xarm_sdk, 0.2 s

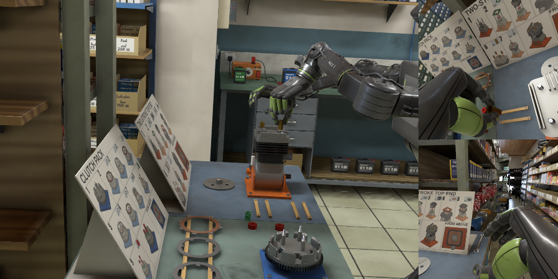R 539 -322 214, 48 62 -62, 86 -17 49, 47, tips 15 16 124, 21 78 126, 4 78 126, -13 78 122, -28 80 109. L 518 101 263, 0 0 -100, -95 -32 0, 1, tips 15 -36 124, 16 -59 126, 6 -45 62, -10 -43 56, -22 -42 51. Base. Camera 733 1591 611, 0 -96 -27, -100 -1 5
right.set_servo_cartesian([539.5, -321.8, 214.5, 141.8, -37.6, 104.7])
right.set_gripper_position(414)
right.move_thumb(14.7, 16.1, 124.4)
right.move_index(20.7, 77.5, 125.5)
right.move_middle(3.8, 78.1, 125.7)
right.move_ring(-12.7, 78.2, 122.0)
right.move_little(-27.7, 79.8, 109.0)
left.set_servo_cartesian([517.7, 101.1, 263.1, -179.9, 0.1, -71.4])
left.set_gripper_position(10)
left.move_thumb(15.3, -35.8, 124.2)
left.move_index(16.4, -58.9, 125.5)
left.move_middle(6.4, -44.8, 62.5)
left.move_ring(-9.7, -42.7, 55.8)
left.move_little(-22.0, -41.7, 51.2)
base.move(0.0, 0.0, 0.0)

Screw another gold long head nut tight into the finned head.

right.set_servo_cartesian([539.6, -321.9, 214.4, 141.8, -37.6, 104.7])
right.set_gripper_position(415)
right.move_thumb(14.8, 16.2, 124.4)
right.move_index(20.7, 77.3, 125.5)
right.move_middle(3.7, 78.0, 125.7)
right.move_ring(-12.7, 78.3, 121.9)
right.move_little(-27.7, 80.0, 109.0)
left.set_servo_cartesian([507.0, 51.6, 257.0, -179.9, 0.2, -73.9])
left.set_gripper_position(0)
left.move_thumb(16.2, -45.5, 120.7)
left.move_index(17.5, -47.6, 121.3)
left.move_middle(6.4, -44.8, 62.4)
left.move_ring(-9.9, -42.2, 56.4)
left.move_little(-21.4, -40.9, 51.9)
base.move(-0.1, 0.0, 0.0)
